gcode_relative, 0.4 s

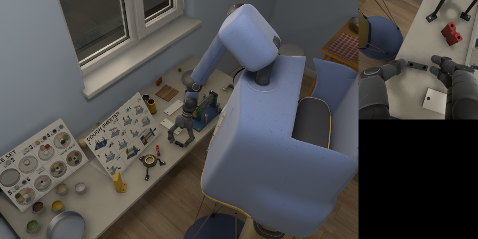R 423 -312 38, 9 43 -90, 100 -2 9, 61, tips 0 -42 177, 15 41 178, -15 41 178. Base. Camera 46 692 1523, 23 -60 -77, -94 -35 0

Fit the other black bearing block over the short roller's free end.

G91 G1 X0.1 Y-0.4 Z-10.5 A0.0 B0.0 C0.0 S60.9
